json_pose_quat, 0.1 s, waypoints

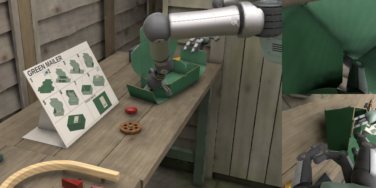R 593 -208 107, 0 64 -77, 0 77 64, 0, tips 0 -19 143, 23 73 146, 0 -22 97, -23 74 146. L 610 132 10, 53 -34 -78, 27 94 -22, 0, tips 0 13 129, 23 -90 138, 0 -3 130, -23 -77 145. Base. Camera -392 1446 702, 58 -72 -39, -78 -63 1
{"right": {"position": [0.593, -0.208, 0.107], "rotation": [0.003, -0.001, 0.939, 0.343], "gripper": 0.000, "thumb": [0.000, -0.019, 0.143], "index": [0.023, 0.073, 0.146], "middle": [0.000, -0.022, 0.097], "ring": [-0.023, 0.074, 0.146]}, "left": {"position": [0.610, 0.132, 0.010], "rotation": [0.298, 0.099, 0.938, -0.150], "gripper": 0.000, "thumb": [0.000, 0.013, 0.129], "index": [0.023, -0.090, 0.138], "middle": [0.000, -0.003, 0.130], "ring": [-0.023, -0.077, 0.145]}, "base": [0.000, 0.000, 0.000]}

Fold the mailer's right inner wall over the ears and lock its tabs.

{"right": {"position": [0.587, -0.238, 0.123], "rotation": [0.004, 0.010, 0.967, 0.256], "index": [0.023, 0.079, 0.144], "ring": [-0.023, 0.079, 0.145]}, "left": {"position": [0.607, 0.128, -0.004], "rotation": [0.311, 0.125, 0.930, -0.150], "thumb": [0.000, 0.006, 0.125], "index": [0.023, -0.083, 0.142], "middle": [0.000, 0.005, 0.125]}, "base": [0.000, 0.000, -0.001]}
